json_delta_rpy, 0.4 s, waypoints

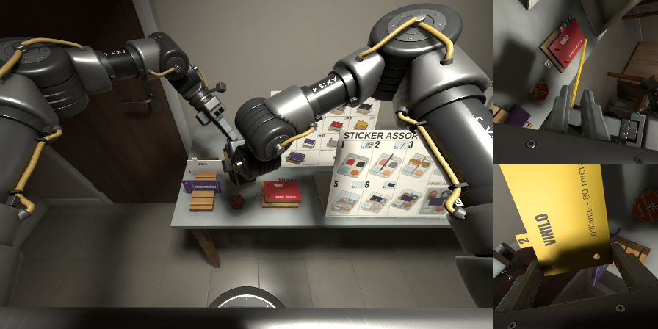R 494 49 180, 56 34 -76, -73 -24 -64, 84. L 566 48 228, -37 -61 -69, -63 -38 68, 14. Base. Head 0 50. Camera 127 0 617, 64 0 -77, 0 -100 0

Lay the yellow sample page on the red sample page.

{"right": {"position": {"x": 0.5, "y": -51.3, "z": -44.7}, "rotation": {"roll": -4.9, "pitch": 14.2, "yaw": -6.8}, "grip": 0.68}, "left": {"position": {"x": 14.5, "y": 70.3, "z": -53.9}, "rotation": {"roll": 2.7, "pitch": -18.2, "yaw": -10.3}}}
